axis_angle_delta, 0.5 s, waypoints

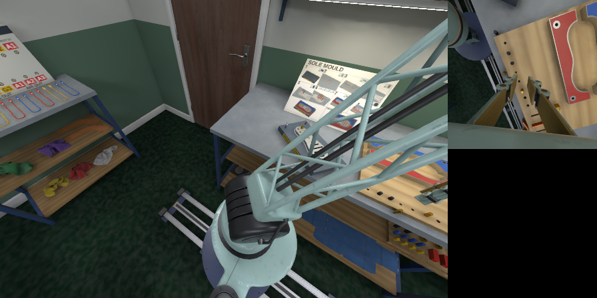R -449 -416 97, 2 -1 -100, -45 -89 0, 31. Base. Camera 23 147 595, 36 -52 -77, -83 -56 0

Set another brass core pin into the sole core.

position: -4.7 1.7 -1.0; rotation: 0.19 0.90 0.39 1.5
base: 0.0 0.0 0.0
